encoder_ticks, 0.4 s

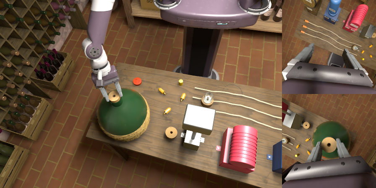R joints 23 49 -7 94 32 35 100, 559 -325 295, 31 20 -93, 53 -85 0, 47. L joints 49 -5 11 129 28 30 118, 308 393 408, 36 6 -93, 17 -99 0, 94. Torso joints 813. Base. Camera 895 -21 1037, -43 -23 -88, -24 96 -13
2307,2606,1967,3118,2407,2452,3190,47,2607,1996,2178,3521,2369,2387,3387,94,813,0,0,2048

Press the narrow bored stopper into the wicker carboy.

2309,2608,1965,3113,2402,2465,3197,65,2609,1996,2179,3521,2371,2387,3383,94,813,0,0,2048
